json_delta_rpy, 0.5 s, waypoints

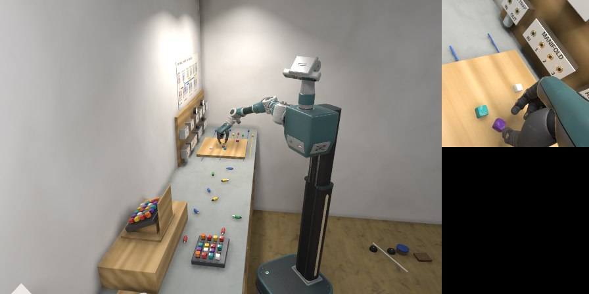R 152 -745 64, -1 0 -100, 100 -6 -1, 12, tips 15 28 124, 15 66 126, 7 43 74, -10 40 66, -22 39 59. Base. Camera 979 1096 866, -37 -84 -39, -91 40 0

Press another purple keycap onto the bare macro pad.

{"arm": {"position": {"x": -2.9, "y": 6.2, "z": -26.9}, "rotation": {"roll": -0.2, "pitch": -0.4, "yaw": -3.1}, "grip": 0.17, "thumb": {"thumb_x": 0.0, "thumb_y": -3.0, "thumb_z": 0.0}, "index": {"index_x": 0.0, "index_y": 2.5, "index_z": 0.0}, "middle": {"middle_x": -0.1, "middle_y": 0.3, "middle_z": 0.0}, "ring": {"ring_x": 0.0, "ring_y": 0.0, "ring_z": 0.1}, "little": {"little_x": 0.9, "little_y": 0.1, "little_z": -0.7}}, "base": {"forward": -0.1, "left": -0.1, "turn_left": 0.0}}
